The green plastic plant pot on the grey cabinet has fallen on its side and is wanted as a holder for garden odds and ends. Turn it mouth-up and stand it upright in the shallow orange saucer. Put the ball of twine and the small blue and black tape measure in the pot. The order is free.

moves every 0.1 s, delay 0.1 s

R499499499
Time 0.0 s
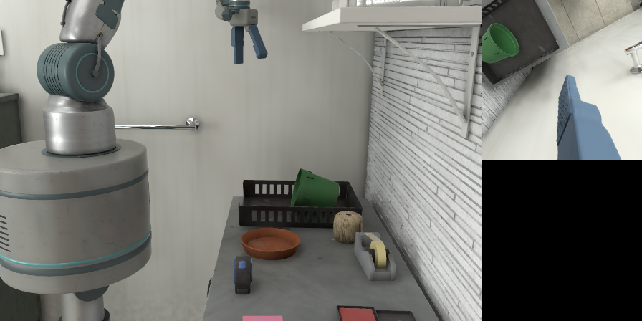C514 R499519634500600500434500575090e441430560

R501503497502501500500
R505510493506501500500
R510519488510503500500
R514527484514505500500
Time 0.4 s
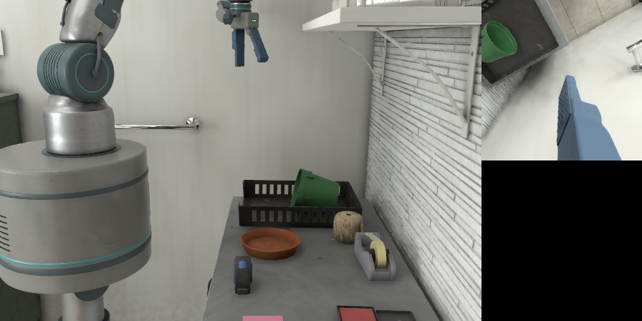C514 R501524632500600507435495576090e441429557

R516534481515507498500
R517536480515508496500
R517536481514509494500
R517536481512509493500
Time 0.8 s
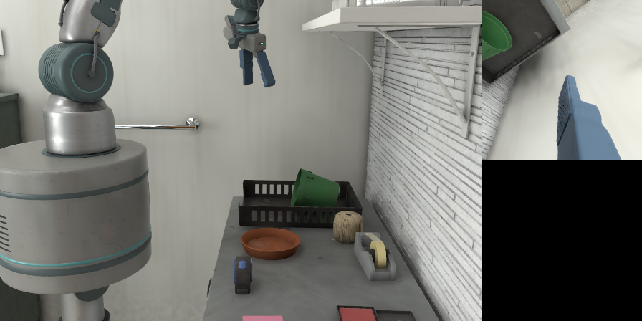C514 R508538625506596527443481580090e443427551

R517536481509509491500
R516536481507510490492
R515537481505510489500
R516537481503510487483
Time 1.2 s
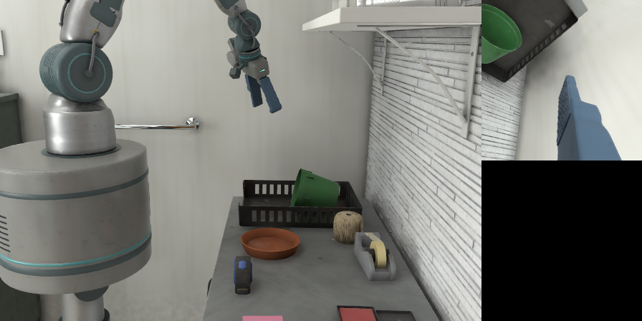C514 R515554617522591536451478585082e447428550

R516537480500509486500
R515537479497509486492
R514537479494508485500
R514537479493507485493
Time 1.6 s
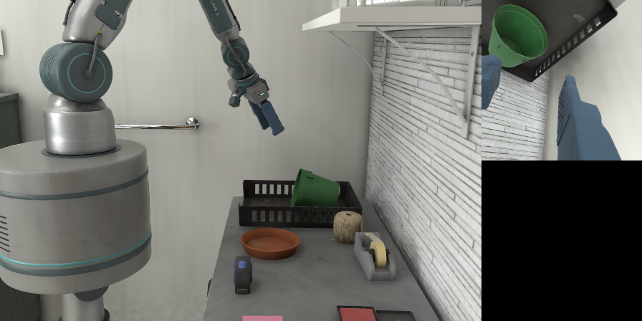C514 R521567610541586531458488590065e451432554

R513536479491506486500
R512533481489505486494
R510530482488504486500
R509529483487504486493
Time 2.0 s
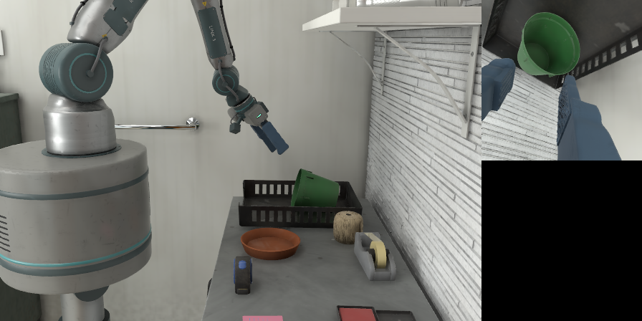C514 R527583601561578513466511593052e461444567

R510527485487503487500
R511525487487503487500
R513522489488503487500
R516519491489504487500
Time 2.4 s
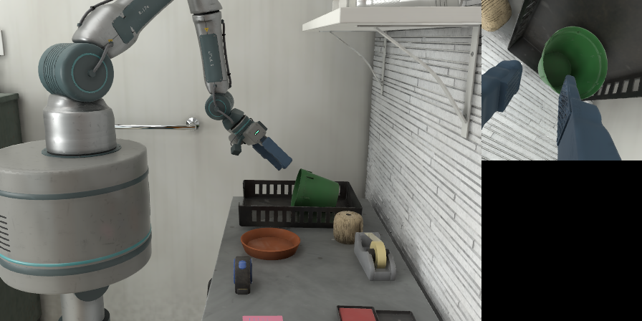C514 R532594595574567497474533591045e466459578

R516514493491504488500
R514509495493503490500
R509504497495502493500
hold
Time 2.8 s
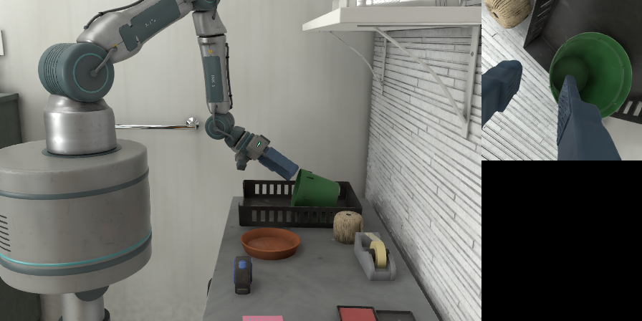C514 R538599593582555487483546587045e469470585

hold
hold
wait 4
R499498499
hold
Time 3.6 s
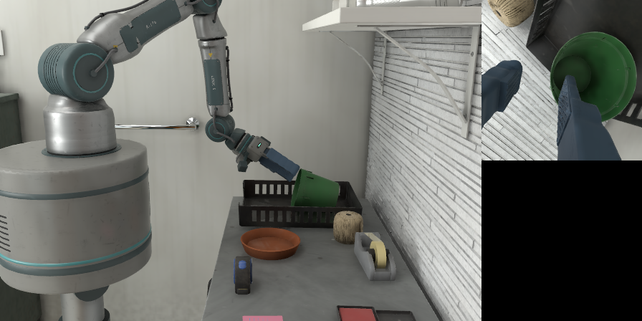C514 R538599593583555486484546587045e469470585

hold
hold
R504504498500499500500
R510509497
R517513496
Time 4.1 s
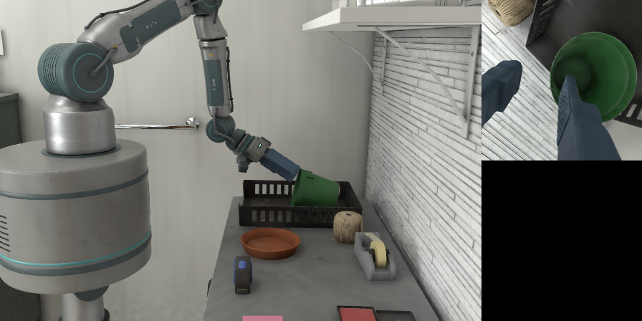C514 R540601592583555487483546587045e471472585

R520513496
R521513496
R519511496
R515508495
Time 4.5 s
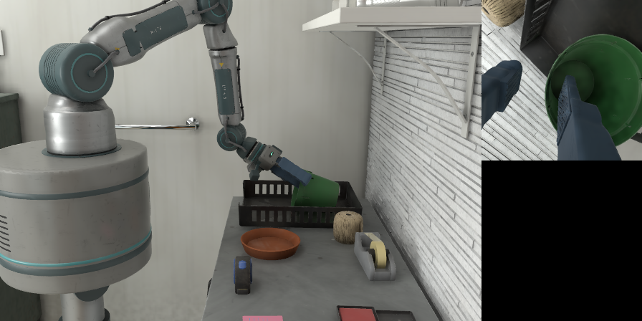C514 R548606591583555487483546587045e477478583

R511504493501499500500
R509502493
R507500493
R504499496
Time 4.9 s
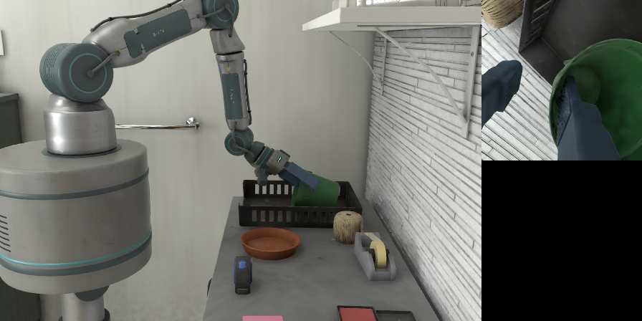C514 R553608589583555488483546587045e480480580

hold
hold
R499499500500500500461
hold
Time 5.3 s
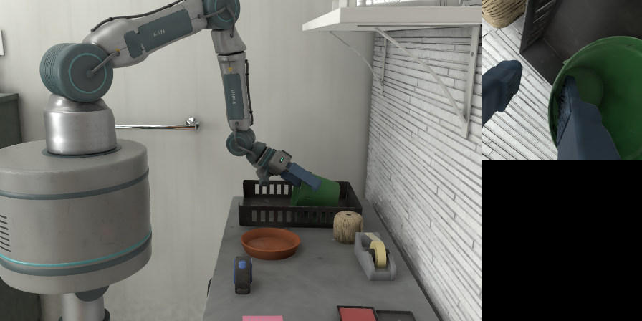C514 R553608588583555488483546587045e481480580

hold
R499498499
hold
hold
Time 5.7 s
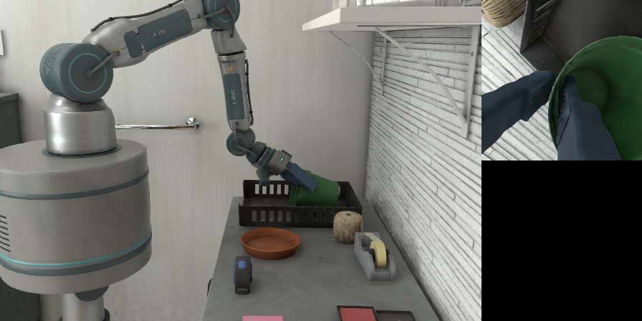C514 R553608588583554488483546587010e481480580

hold
hold
R498491499
R498479499
R498463497500499502500
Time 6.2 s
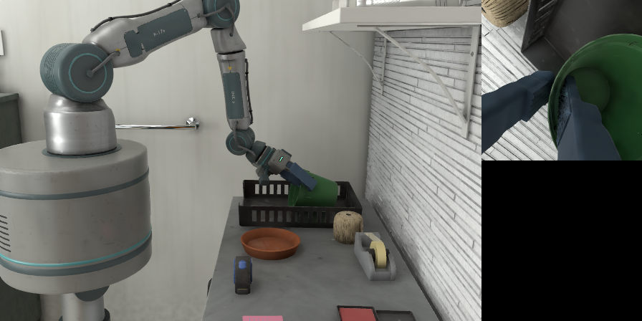C514 R553605588583555488482546587010e480477579

R497454492501497504500
R494459484502494508500
R491471477502491512500
R489481472502489514500
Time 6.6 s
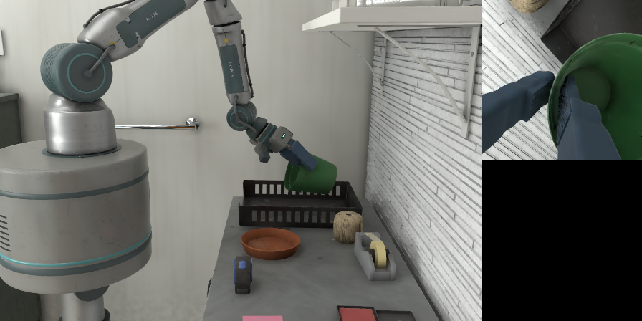C514 R551590583577564495470542586010e476458567

R488485471502488515500
R487488469501488515500
R486489468500489515500
R485492468498489515500
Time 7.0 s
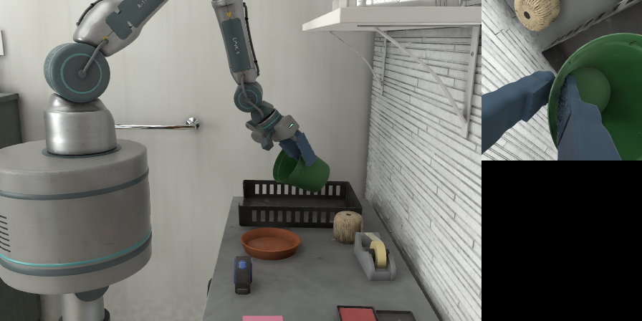C514 R547585572564577507451533580010e474448554

R485494469496488515500
R485496469495488514500
R485498470494489513500
R485500470493489513500
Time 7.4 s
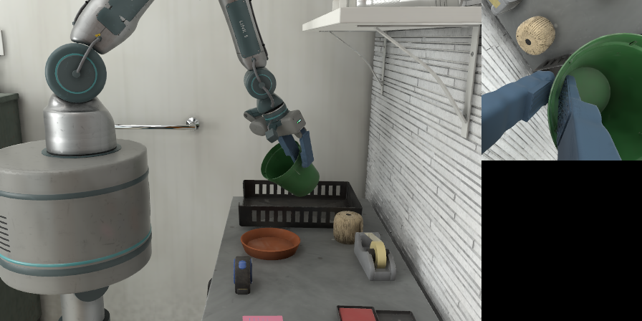C514 R540583558543590511430525567010e472440538

R486502470491488513500
R486504470490488513500
R486506470489488512500
R486506471488489512500
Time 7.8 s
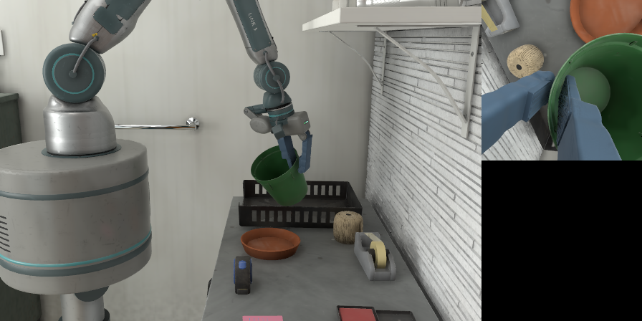C514 R536585547526596505417519553010e472439533

R487507474487489512500
R488509476487489511500
R489511480487488511500
R491512484487488510500
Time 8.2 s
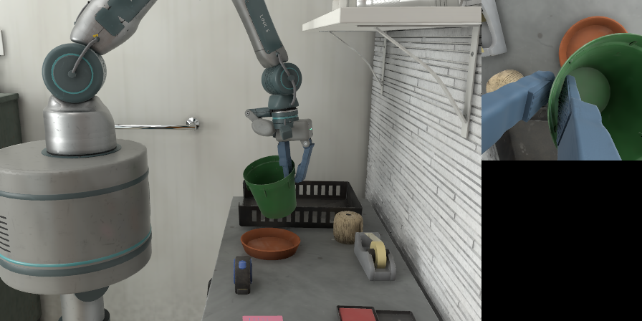C514 R530590535508599489406512533010e477443532

R494514489487488510500
R495516493487487509500
R496517496487487509500
R497514497488489507500
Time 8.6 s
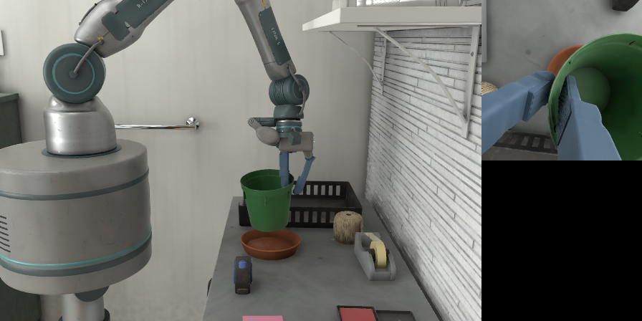C514 R529596532499596471401503514010e483451538

R498510498491492505500
R498505499495495503500
hold
hold
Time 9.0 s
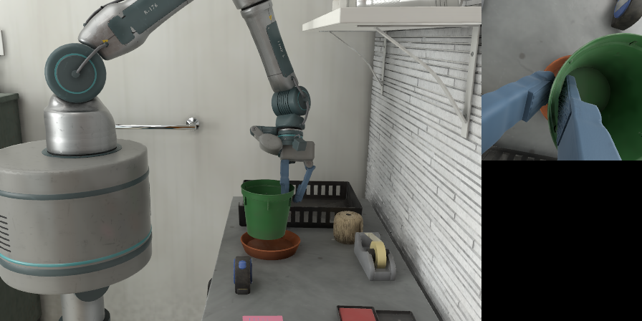C514 R529600531496593463400499506010e486456542

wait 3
R498498501
R497498501
hold
hold
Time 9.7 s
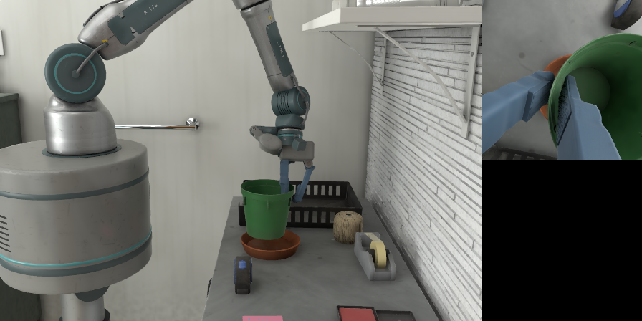C514 R528600531496593463400499506010e486456542

hold
R504505503500500499500
R508512505501500498500
R507517504500500498500
